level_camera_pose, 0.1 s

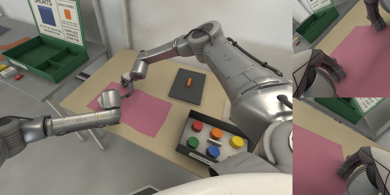R -116 640 606, 0 100 0, -66 0 75, 49, tips 13 18 134, 26 84 135, 7 84 135, -10 43 71. L -204 639 442, 0 100 0, 66 0 -75, 50, tips 13 -18 134, 26 -84 135, 7 -83 136, -11 -44 72. Base. Head -20 50. Camera 657, 0 77 64, 100 0 0
R471660401500600500434500575049t500500500i500500500m500500500r500500500 L449660361500600500566500425050t500500500i500500500m500500500r500500500 B500500500 E500500

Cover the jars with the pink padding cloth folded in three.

R471661401500600500434500575044t501504500i500497500m500496500 L449660361500600500566500425044t500496500i500503500m500504500
